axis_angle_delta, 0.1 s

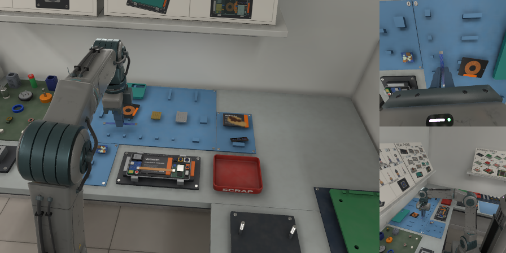R 468 -104 36, 0 0 -100, 99 -11 0, 7. Base. Camera -253 -221 666, 73 -9 -67, -10 -99 3

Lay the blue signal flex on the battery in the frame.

position: -2.0 -1.2 1.1; rotation: 0.00 0.00 -1.00 0.5; gripper: 0.7
base: 0.0 0.0 0.0
